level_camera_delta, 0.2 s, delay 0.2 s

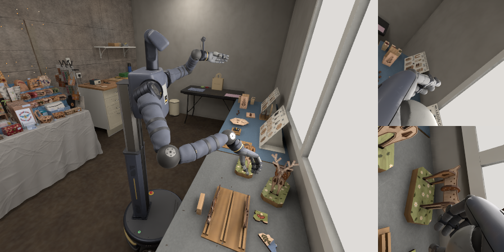R 330 574 689, 19 87 -45, 93 -1 37, 20, tips 15 29 124, 21 64 125, 4 65 125, -12 65 122, -28 67 109. L 268 75 1318, 95 14 -29, -29 0 -96, 96, tips 15 12 123, 21 -106 124, 4 -106 125, -13 -107 122, -28 -104 102. Base. Camera 744, 1 43 90, 100 -3 0

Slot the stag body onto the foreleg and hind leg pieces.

R482525440501534500499t500500500i500499500m500499500r500501500l500500500 L500500500 B500500500
